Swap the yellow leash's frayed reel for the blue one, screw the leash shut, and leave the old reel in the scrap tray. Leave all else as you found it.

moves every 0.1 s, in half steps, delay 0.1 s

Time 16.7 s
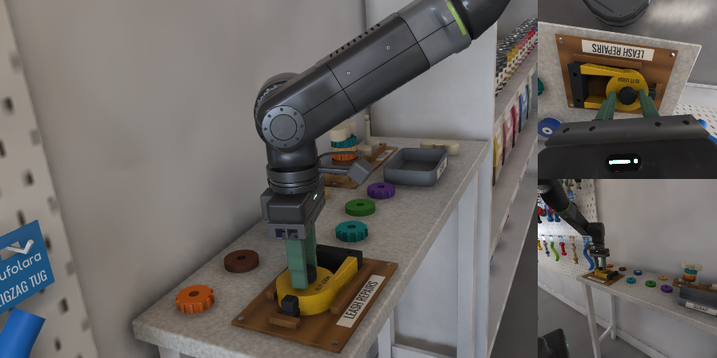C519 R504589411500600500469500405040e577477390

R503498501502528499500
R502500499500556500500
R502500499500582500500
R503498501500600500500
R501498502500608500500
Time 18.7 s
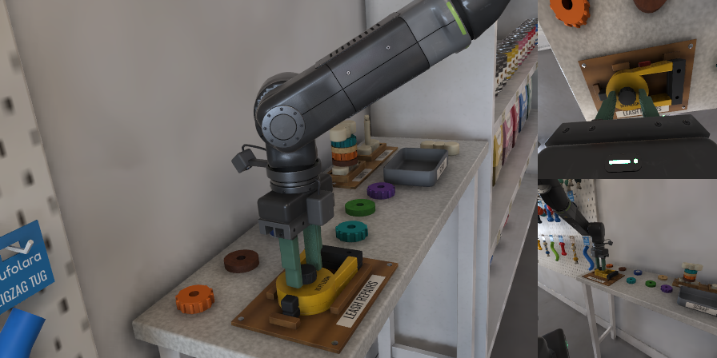C519 R504589411500600500565500576040e577477390

R502498499500610500500
R503498501500612500500
R503498501500612500500
R503498501500612500500
R502498499500610500500
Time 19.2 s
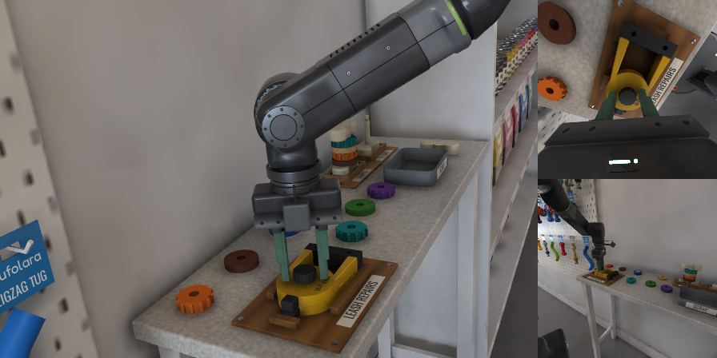C519 R504589411500600500599500484040e577477390

R502498499500608500500
R503500501500594500500
R503500501500572500500
R503498501500540500500
R502498499500514500500
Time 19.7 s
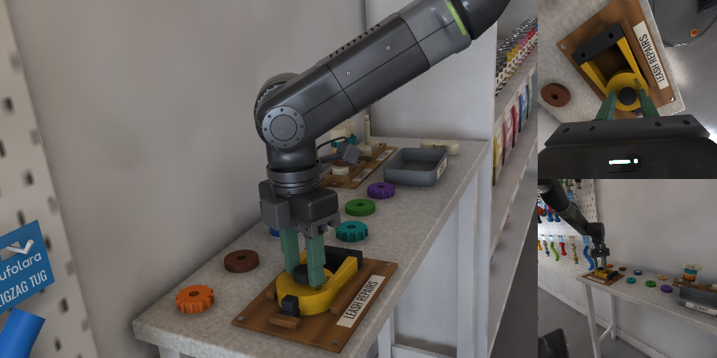C519 R504589411500600500555500417040e577477390

hold
hold
R503498501500500500460
hold
hold
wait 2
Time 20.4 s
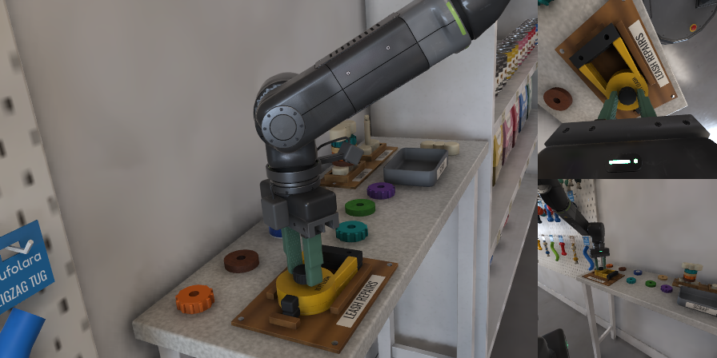C519 R504589411500600500553500415031e577477390

hold
R503498501500496500500
R501498502500472500500
R501498502500444500500
R503498501500418500500
R502498499501400502500
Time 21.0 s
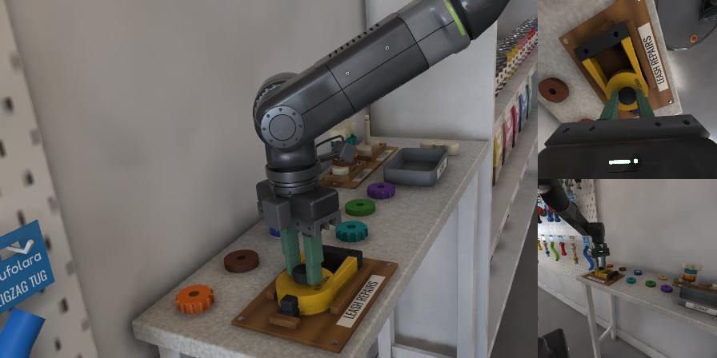C519 R504589411500600500569500428030e577477390

R502498499500390500500
R502498499498388501500
R503498501498388501500
R503500501498388501500
R503500501500388500500
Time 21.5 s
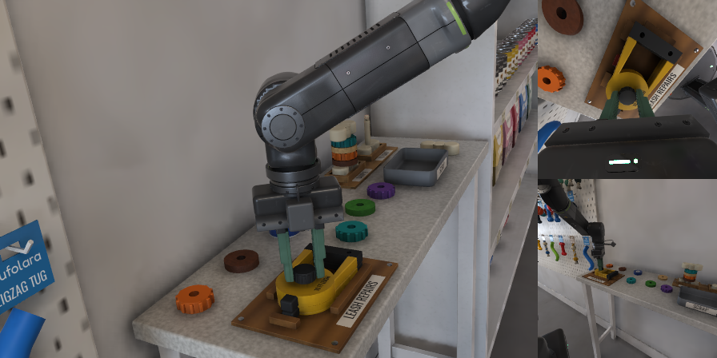C519 R504589411500600500599500517030e577477389

R503498501498390501500
R503498501498390501500
R501500502498388501500
R500500500498388501500
R502500499498388501500
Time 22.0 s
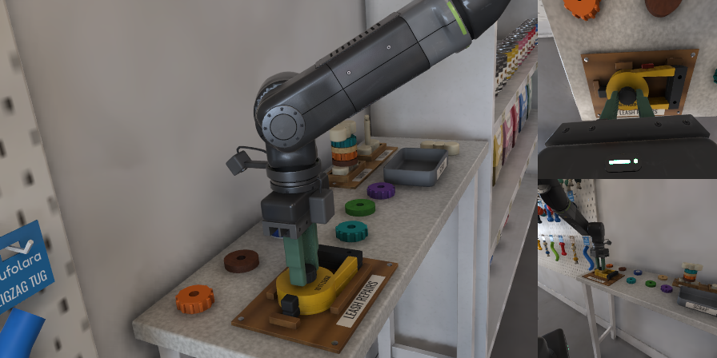C519 R504589411500600500537500593030e577477390

R502500499498388501500
R503498501498388501500
R503498501497388499500
R503500501497390499500
R502500499498390501500
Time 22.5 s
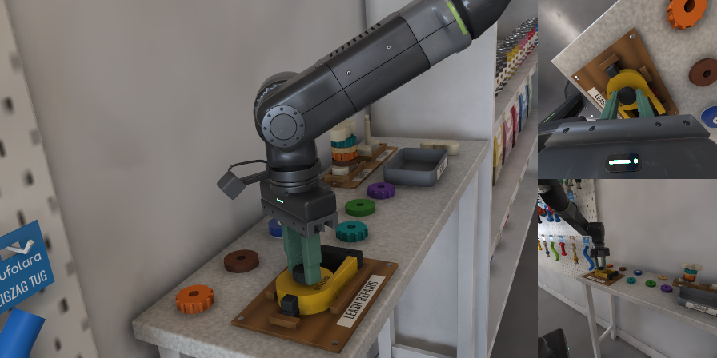C519 R504588411500600500439500580030e577477390

R502500499498388501500
R502500499498388501500
R503500501498388501500
R503500501500388500500
R503500501500388500500
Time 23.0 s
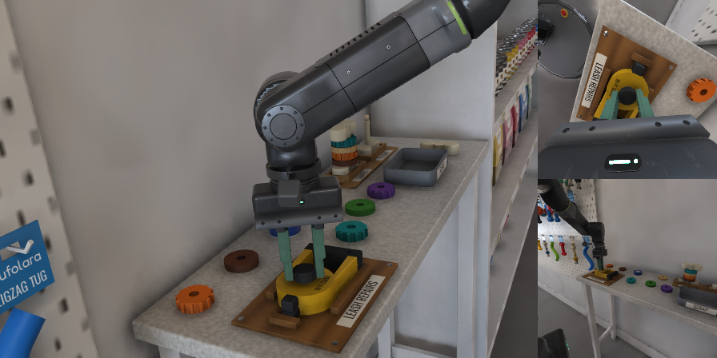C519 R504588411500600500401500490030e577477390

R503500501500388500500
R501498502499392498500
R500498500499408498500
R502500499500428500500
R503500501501458502500
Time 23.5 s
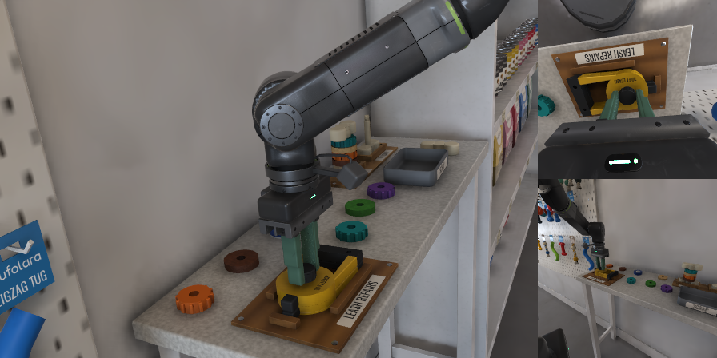C519 R504588411501600500452500412030e577477390

R503500501500484500500
hold
hold
R503500501500500500510
hold
hold
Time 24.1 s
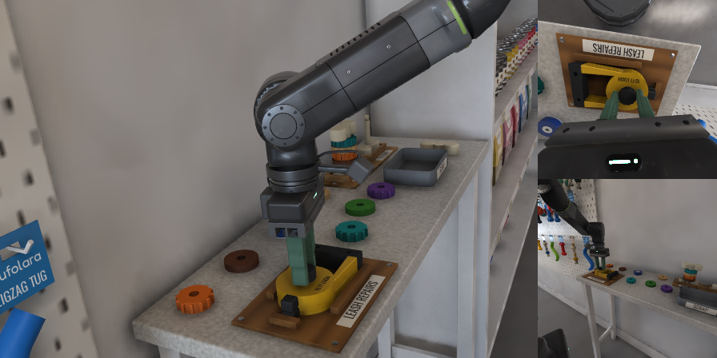C519 R504588411500600500470500405030e577477390

hold
R502498499500506500500
R502498499500528500500
R503498501500554500500
R503498501502582499500
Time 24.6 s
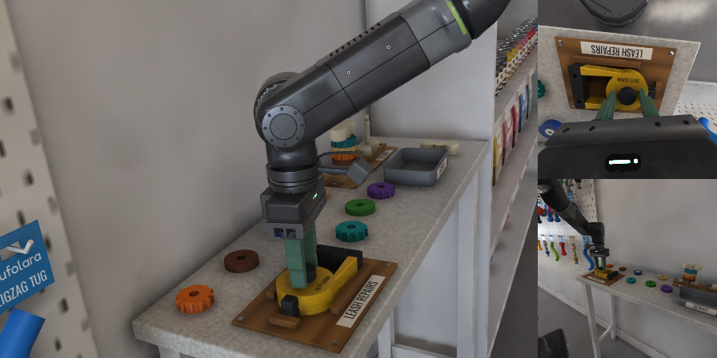C519 R504589411500600500462500408040e577477390

R503498501502602499500
R500498500500610500500
R500498500500612500500
R503498501500612500500
R503500501500612500500
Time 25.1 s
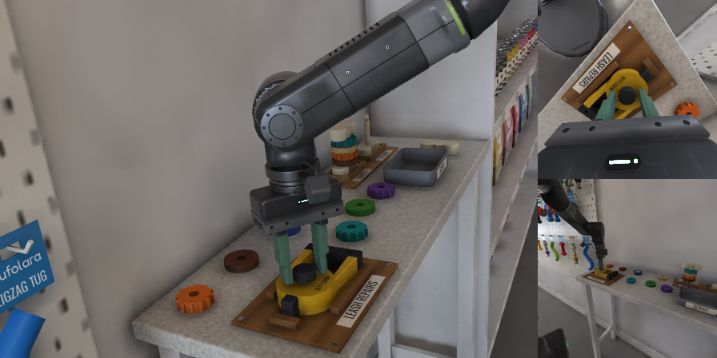C519 R504588411500600500404500472040e577477390

R503500501500610500500
R502498499500610500500
R502498499500612500500
R502498499500612500500
R503500501500612500500
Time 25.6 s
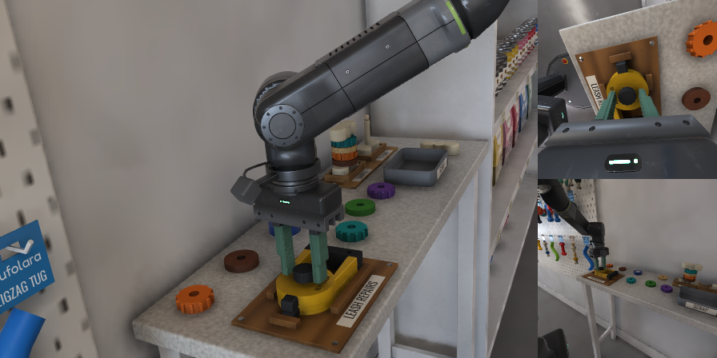C519 R504588411500600500426500568040e577477390

R503498501500612500500
R503498501500612500500
R503498501500610500500
R503498501500610500500
R502498499499612498500
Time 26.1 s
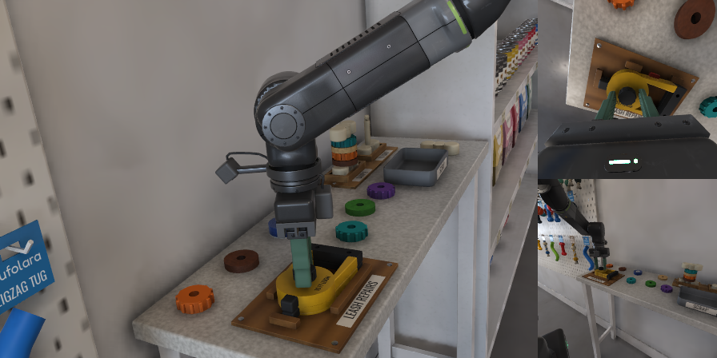C519 R504588411500600500520500598040e577477390

R502500499499612498500
R503500501500612500500
R503498501502612499500
R503498501502612499500
R500500500500610500500
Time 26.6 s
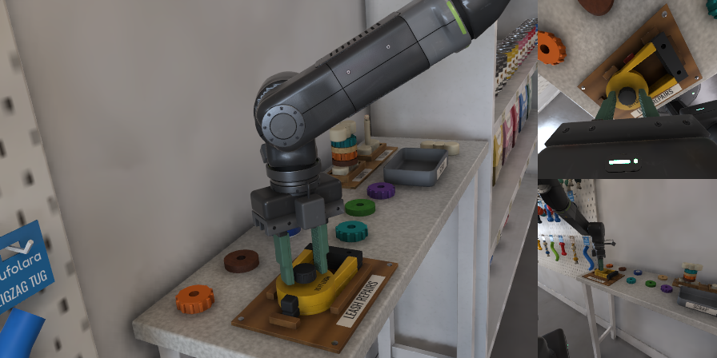C519 R504588411500600500594500534040e577477390

R502498499501610502500
R503498501500612500500
R503498501500610500500
R503500501500594500500
R502498499500572500500
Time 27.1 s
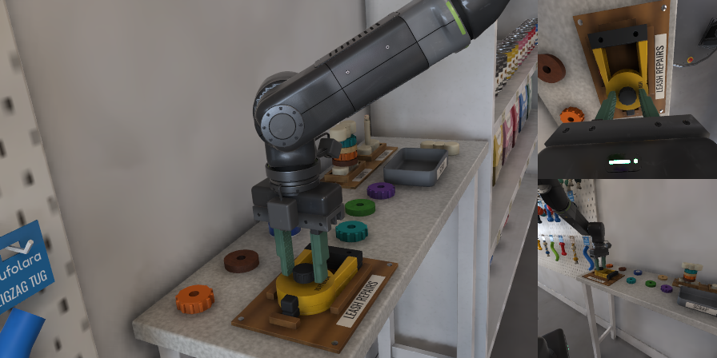C519 R504588411500600500578500437040e577477390

R502498499500540500500
hold
hold
hold
R503498501500500500460
hold
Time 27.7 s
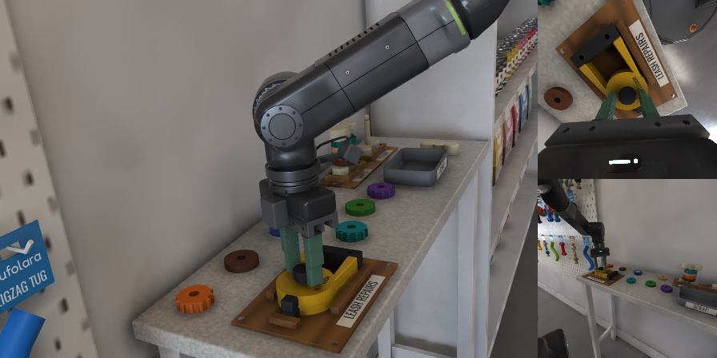C519 R504588411500600500553500415040e577477390

hold
hold
hold
hold
R503500501501486502500
R503498501501460502500
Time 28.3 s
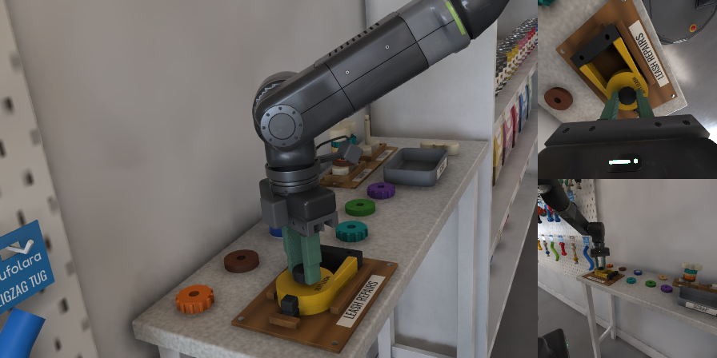C519 R504588411500600500554500416030e577477390

R503500501500430500500
R501500502500406500500
R500498500498394501500
R502498499498390501500
R502498499498388501500
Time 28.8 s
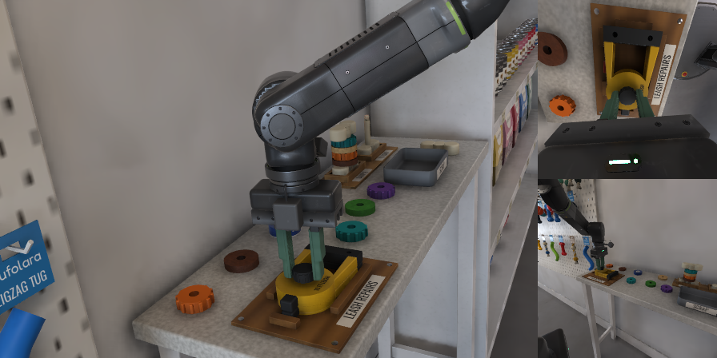C519 R504588411500600500597500476030e577477390

R502498499498388501500
R503498501498388501500
R503500501498388501500
R503500501498388501500
R502500499497388499500
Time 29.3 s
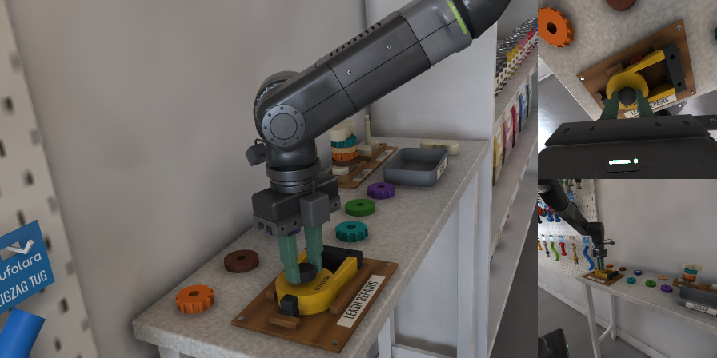C519 R504588411500600501571500571030e577477389

R502500499497390499500
R502500499497390499500
R503500501498388501500
R503500501498388501500
R503500501497388499500
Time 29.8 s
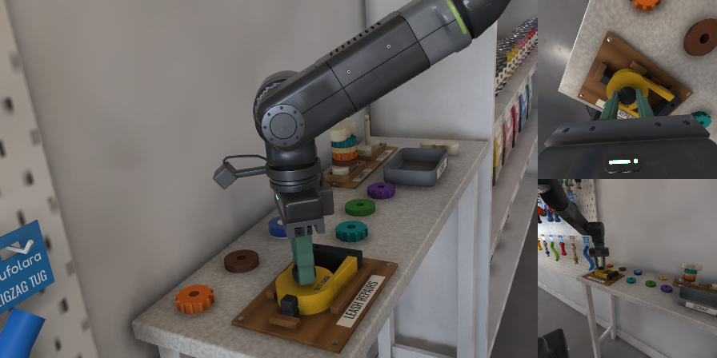C519 R504588411500600500477500597030e577477389

R502500499497388499500
R502500499500388500500
R502500499500388500500
R503500501499388498500
R503500501499390498500
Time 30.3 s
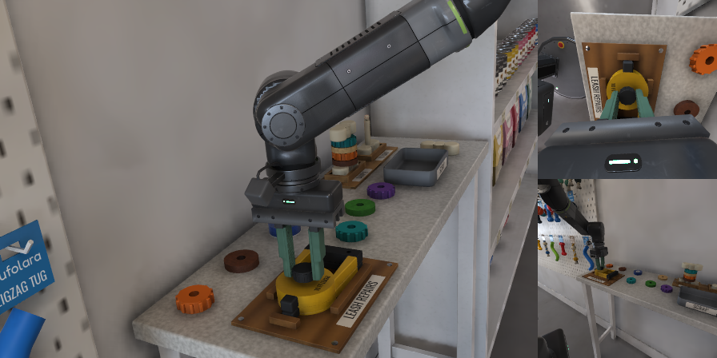C519 R504588411500600500405500530030e577477389

R503500501500390500500
R503500501500388500500
R503500501500388500500
R503498501500388500500
R503498501500398500500
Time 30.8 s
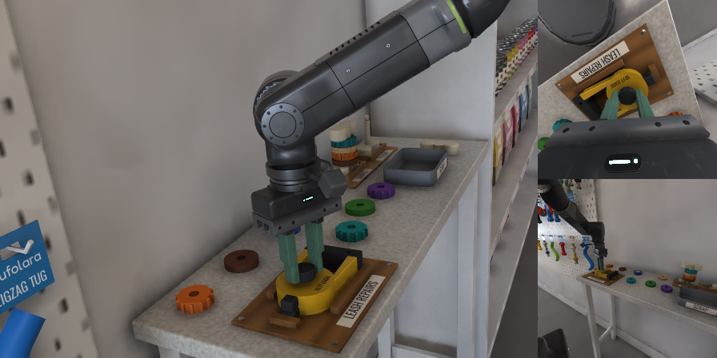C519 R504588411500600500424500435030e577477390

R503498501502416499500
R503498501502442499500
R503498501500472500500
hold
hold
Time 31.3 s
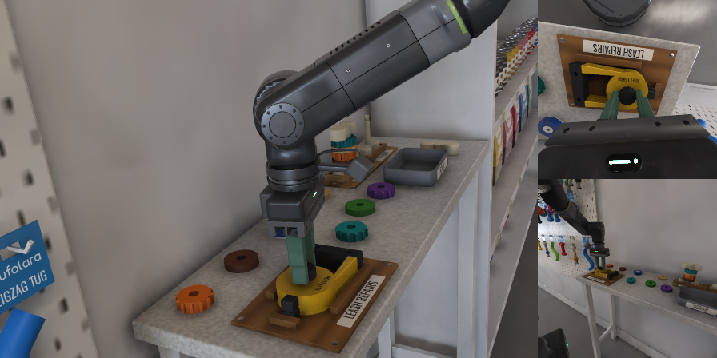C519 R504588411500600499469500405030e577477390

R501498502502500499510
hold
hold
hold
R502500499
hold
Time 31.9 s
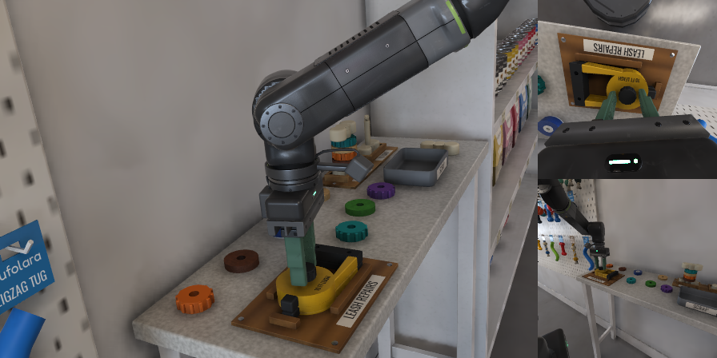C519 R504588411501600500469500405040e577477390

R503498501500506500500
R503498501500528500500
R503498501500554500500
R502500499500582500500
R502498499500602500500
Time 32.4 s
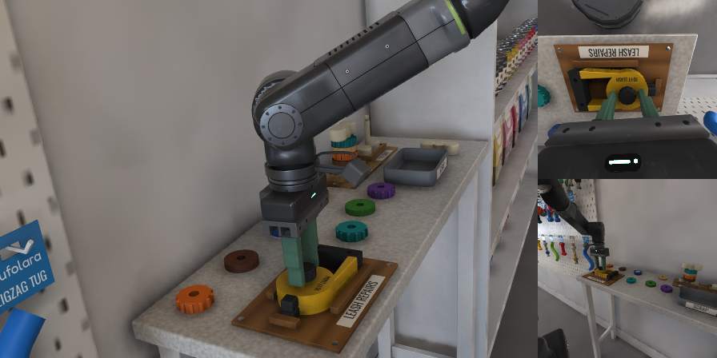C519 R504588411501600500451500413040e577477389

R503498501500610500500
R503498501502612499500
R503500501502612499500
R502500499500610500500
R503498501500610500500
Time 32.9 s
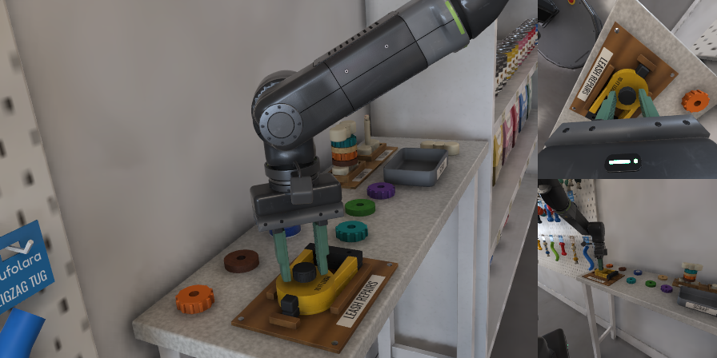C519 R504588411501600500400501493040e577477390

R503498501502612499500
R502498499502612499500
R502498499500612500500
R503498501500612500500
R503498501500610500500
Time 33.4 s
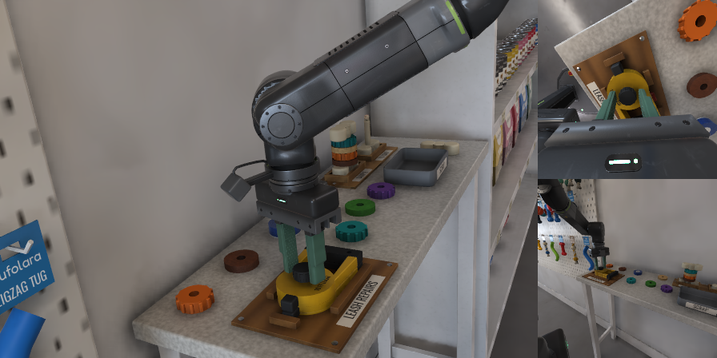C519 R504588411501600499442501581040e577477390

R503500501502610499500
R501500502502612499500
R502498499500612500500
R502498499501612502500
R503498501500612500500
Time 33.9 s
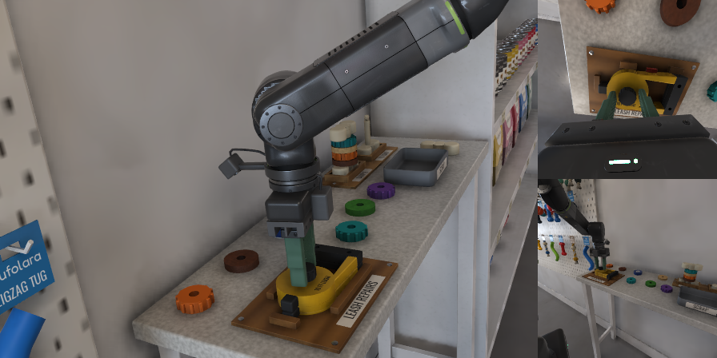C519 R504588411500600500539500592040e577477390

R503498501500610500500
R503498501500610500500
R502498499500612500500
R502500499500612500500
R503500501500612500500
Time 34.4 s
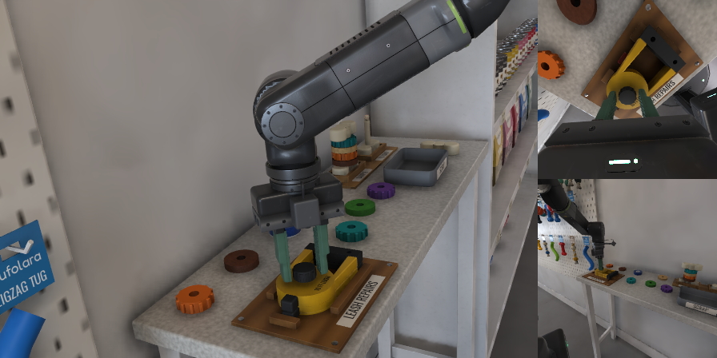C519 R504588411500600500599500514040e577477390

R503498501502612499500
R503498501502608499500
R502498499500592500500
R502500499500572500500
R501498502500542500500
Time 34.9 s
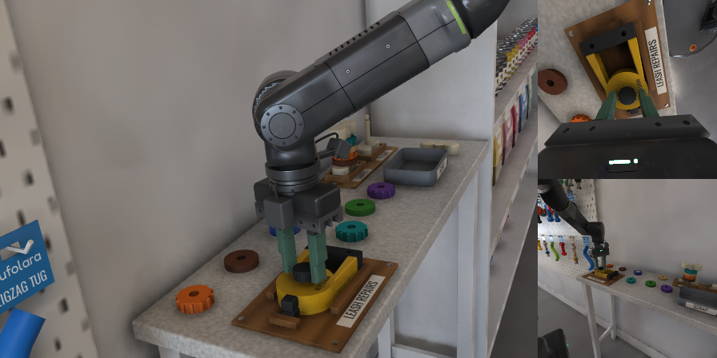C519 R504588411500600500568500426040e577477390

hold
R503498501
hold
R502500499501500502460
hold
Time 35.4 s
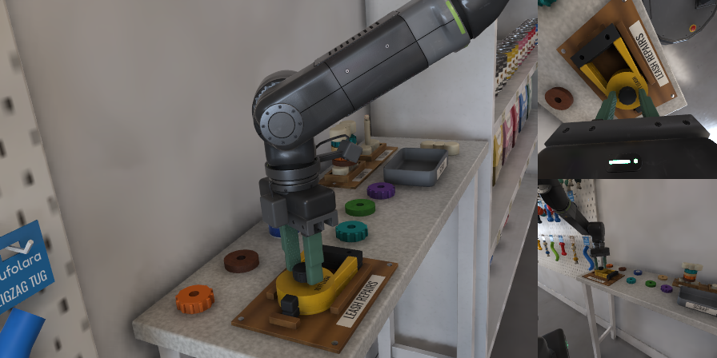C519 R504588411500600500553500415040e577477390

R503498501
hold
R503498501500494500500
R503498501500472500500
R503498501500446500500
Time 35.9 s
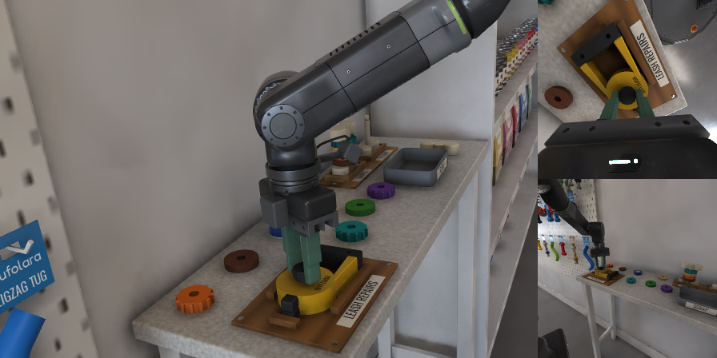C519 R504588411500600500556500417030e577477389

R503498501500418500500
R503498501500400500500
R503498501498392501500
R503498501498390501500
R502498499500390500500
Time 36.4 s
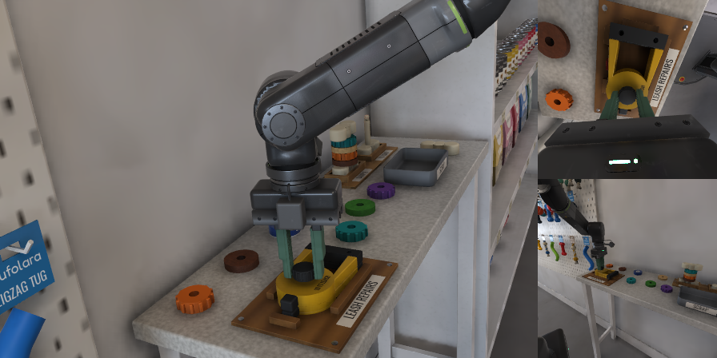C519 R504588411500600500599500485030e577477390

R502498499500390500500
R502498499498388501500
R503498501498388501500
R503498501500390500500
R503498501500390500500
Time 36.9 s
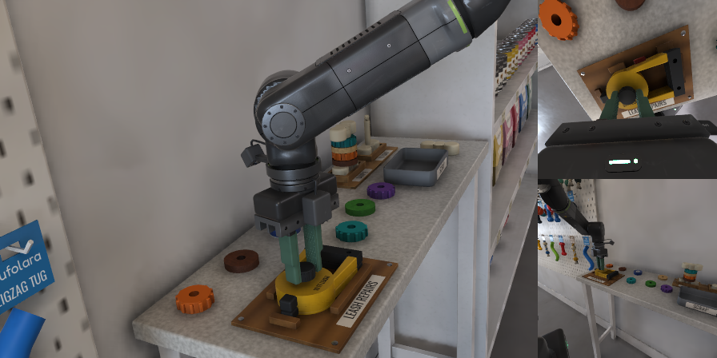C519 R504588411500600500564500576030e578477390

R502498499499390498500
R502498499497390499500
R502498499498390501500
R503498501498388501500
R503498501498388501500
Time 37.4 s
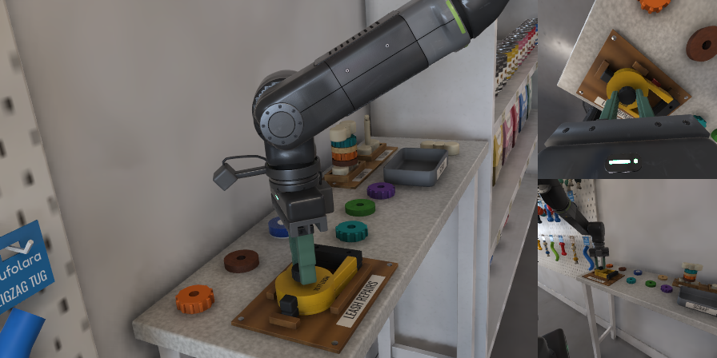C519 R504588411501600500469500595030e577477390

R503498501498390501500
R502498499500390500500
R502498499500390500500
R500498500498388501500
R501496502498388501500
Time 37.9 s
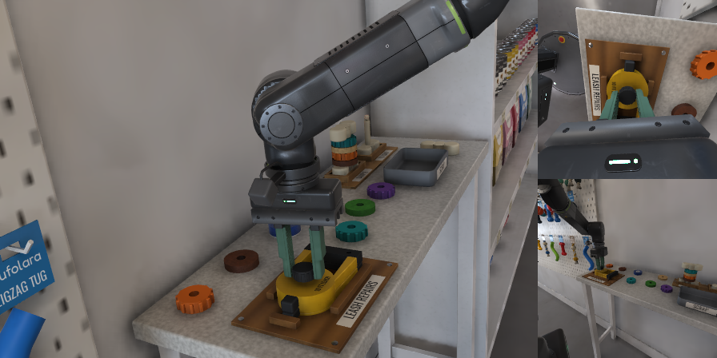C519 R504588411501600500403501524030e577477389

R503496501498388501500
R503496501501390502500
R503496501501398502500
R502496499500412500500
R502494499498432501500
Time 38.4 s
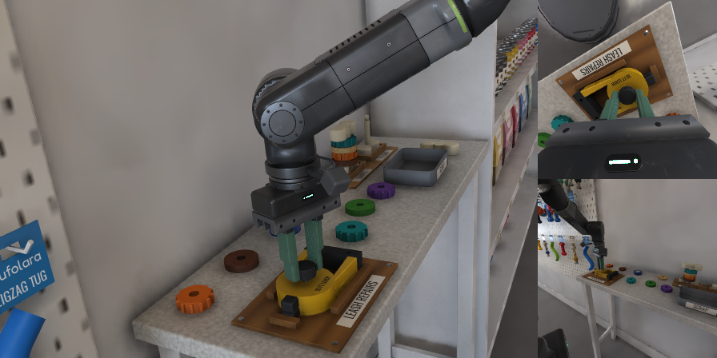C519 R504587411500600501426501433030e578477389

R503492501498450501500
R503490501500460500500
R503490501500462500500
R502492499500470500500
R503494501500478500500
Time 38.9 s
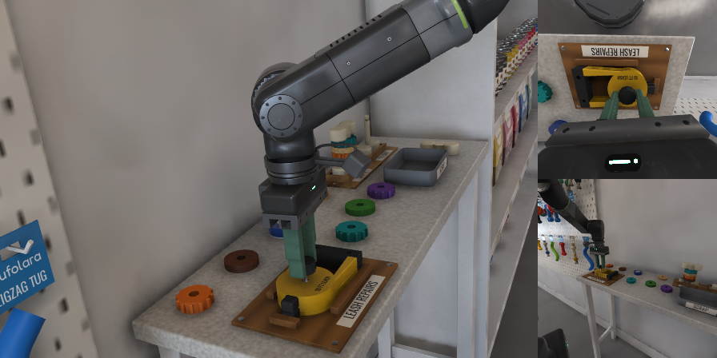C519 R504585411500600500462500408030e578477389

hold
hold
hold
R500494500500508500500
R497492504500520500500
R490494507500544500500
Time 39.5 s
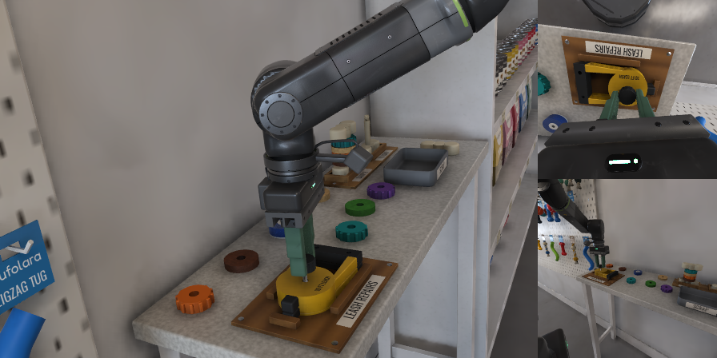C519 R504585411501600500466501406030e579476389

R480498514500564500500
R468498521500576500500
R460498527501578502500
R453498530501580502500
R452500533500580500500
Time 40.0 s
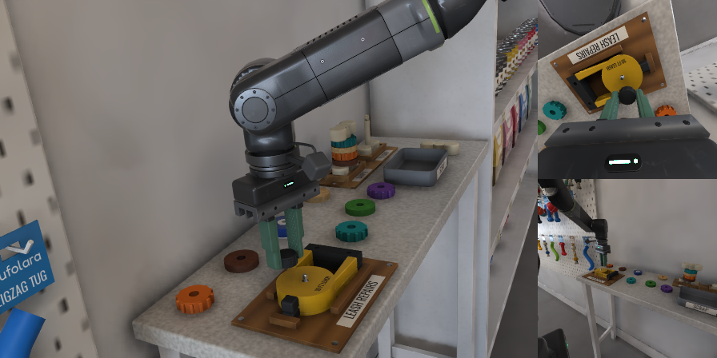C519 R497584415500600500421500439030e573479391

R450500534500580500500
R451498531502580499500
R456498529503580501500
R463500525501578502500
R473504518501572502500
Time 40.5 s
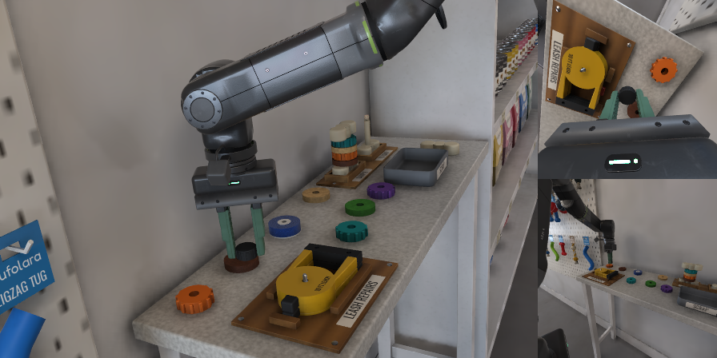C519 R483584423501600500400501508030e562486395

R483514511500562500500
R494530505500538500500
R499542503500516500500
R503548501
R502546499501502502500
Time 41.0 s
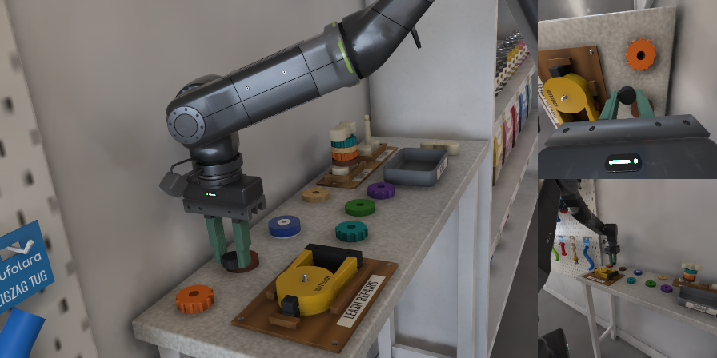C519 R479590426501600500414501551030e556490397

R502532499
R504518498
hold
R503500501
hold
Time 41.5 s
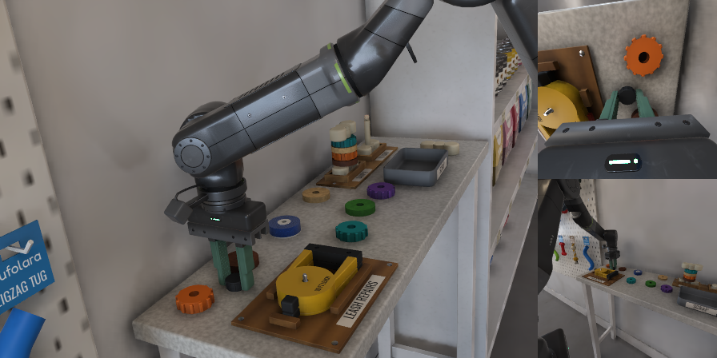C519 R479598426500600500414500552030e553493397

hold
R502498499500500500510
hold
hold
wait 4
R503488501
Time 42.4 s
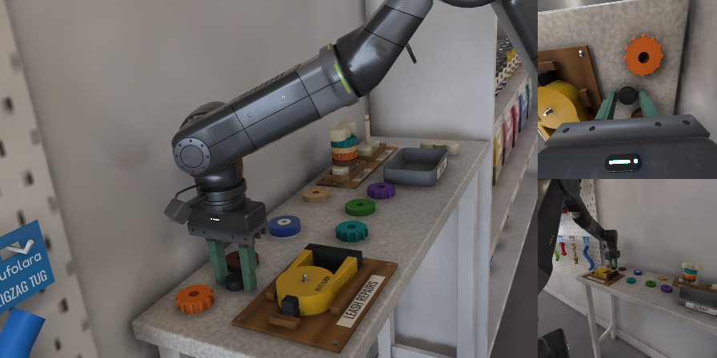C519 R478598426500600500414500552040e553493397

R503476501
R504456498
R506442499500506500500
R516444501500526500500
R529458504500546500500
